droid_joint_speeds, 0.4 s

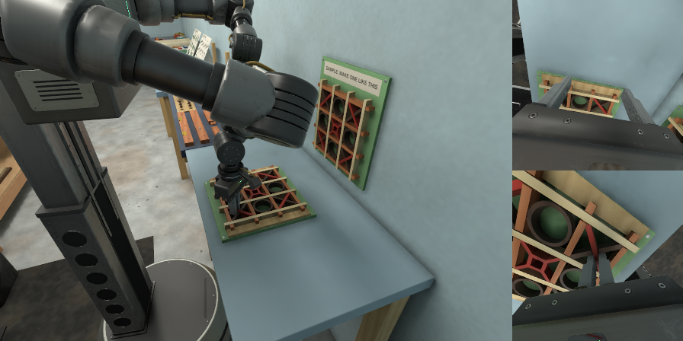R joints 70 12 -117 110 -67 -30 42, 349 -105 35, 0 0 -100, -57 -82 0, 7. L joints 87 24 -115 118 -68 -15 102, 419 170 142, 0 0 -100, 98 17 0, 90. Torso joints 866. Base. Camera 335 -702 563, 11 83 -55, 99 -16 -3

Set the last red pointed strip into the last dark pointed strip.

[0.00, 0.01, 0.00, 0.01, 0.00, 0.00, 0.00, 0.80, 0.00, 0.00, 0.00, 0.00, 0.00, 0.00, 0.00, 0.19, 0.000, 0.000, 0.000, 0.000]
